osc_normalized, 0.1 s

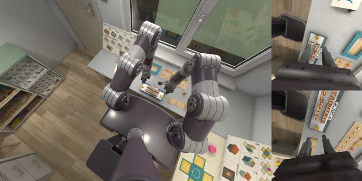R 390 -63 168, 0 0 -100, 86 50 0, 38. L 387 162 168, -1 -1 -100, 99 16 -1, 38. Base. Camera -8 29 954, 31 18 -93, 50 -87 0

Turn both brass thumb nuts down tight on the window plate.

[0.000, 0.000, 0.000, 0.000, 0.000, 0.000, -0.66, 0.000, -0.004, 0.001, 0.000, 0.000, 0.000, -0.66, 0.000, 0.000, 0.000]
